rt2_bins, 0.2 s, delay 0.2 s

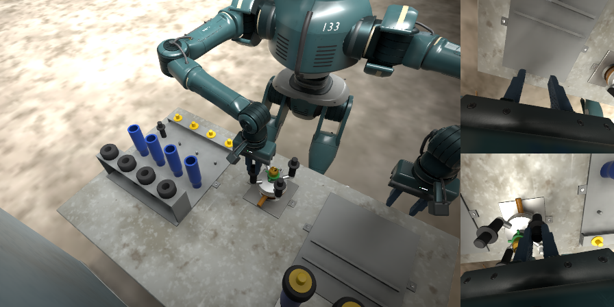R 429 -13 881, -1 0 -100, 0 -100 0, 16. L 416 367 950, 1 0 -100, -4 -100 0, 40. Base. Camera 868 186 1537, -54 -34 -77, -48 88 -5

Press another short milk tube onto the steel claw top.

0 128 128 128 128 128 128 190 128 128 128 128 128 128 162 128 128 128
